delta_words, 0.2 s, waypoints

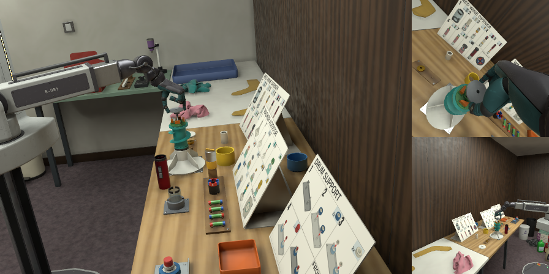R -175 534 1684, -1 100 0, 98 1 18, 29, tips 14 12 122, 15 79 123, 7 32 70, -8 28 65, -17 31 57. Base. Camera 1555, -4 37 93, 99 10 0

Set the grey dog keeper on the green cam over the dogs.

R down 3 close 15t500509499i500488499m500500501r500500498l501500501 B500500500
